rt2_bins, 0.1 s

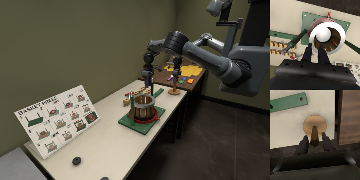R 476 -251 133, 0 0 -100, -1 -100 0, 46. L 540 221 251, 0 0 -100, 0 100 0, 24. Base. Camera 94 1040 664, 51 -74 -44, -83 -56 -2

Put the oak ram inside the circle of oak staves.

0 128 128 128 128 128 128 238 128 128 128 128 128 128 191 128 128 128
